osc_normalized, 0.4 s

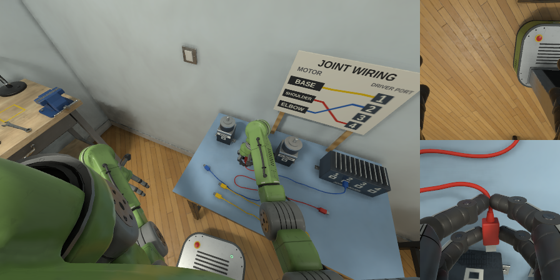R 529 -53 57, 1 0 -100, 0 100 0, 0, tips 18 -7 147, 18 7 147, -18 14 146, -18 -13 146. L 254 432 85, 0 0 -100, 0 -100 0, 126, tips 18 74 147, 18 -74 147, -18 -74 147, -18 74 147. Base. Camera 103 20 777, 57 16 -81, 26 -96 0

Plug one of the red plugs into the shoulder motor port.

[0.101, -0.071, -0.001, 0.000, 0.000, -0.294, 1.00, 0.000, 0.000, 0.000, 0.000, 0.000, 0.000, 0.000, 0.000, 0.000, 0.000, 0.000, 0.000, 0.000, 0.000, 0.000, 0.000, 0.000, 0.000, -1.00, 0.000, 0.000, 0.000, 0.000, 0.000, 0.000, 0.000, 0.000, 0.000, 0.000, 0.000, 0.000, 0.000, 0.000, 0.000]
